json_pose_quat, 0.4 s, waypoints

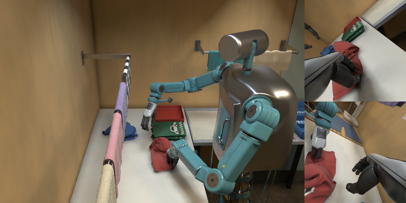R 480 -197 162, 0 0 -100, 56 83 0, 39, tips 15 20 124, 21 74 125, 4 74 125. L 352 -39 14, 0 0 -100, -31 95 0, 2, tips 16 -44 120, 21 -59 123, 4 -62 123. Base. Camera 467 1136 986, 0 -89 -45, -100 0 0
{"right": {"position": [0.480, -0.197, 0.162], "rotation": [0.001, 0.295, 0.956, -0.001], "gripper": 0.039, "thumb": [0.015, 0.020, 0.124], "index": [0.021, 0.074, 0.125], "middle": [0.004, 0.074, 0.125]}, "left": {"position": [0.352, -0.039, 0.014], "rotation": [0.002, 0.158, -0.987, 0.001], "gripper": 0.002, "thumb": [0.016, -0.044, 0.120], "index": [0.021, -0.059, 0.123], "middle": [0.004, -0.062, 0.123]}, "base": [0.000, 0.000, 0.000]}

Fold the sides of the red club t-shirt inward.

{"left": {"position": [0.352, -0.038, 0.011], "gripper": 0.005, "thumb": [0.016, -0.039, 0.122], "index": [0.021, -0.058, 0.124], "middle": [0.004, -0.061, 0.124]}}
